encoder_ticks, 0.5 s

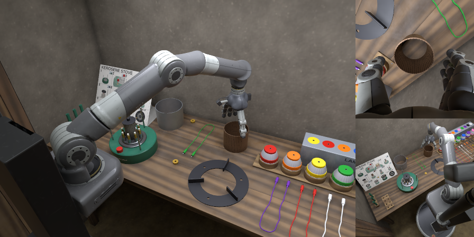R joints 23 63 8 55 -29 75 -83, 747 -242 943, -1 0 -100, 69 72 0, 152, tips 0 -89 176, 30 87 178, 0 87 178, -30 87 178. Torso joints 834. Base. Camera -260 -678 1764, 64 50 -58, 57 -82 -8
2312,2762,2142,2670,1718,2899,1103,152,0,-89,176,30,87,178,0,87,178,-30,87,178,834,0,0,2048

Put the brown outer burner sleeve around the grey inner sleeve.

2313,2768,2142,2670,1720,2884,1108,152,0,-90,176,30,87,178,0,88,178,-30,87,178,834,0,0,2048
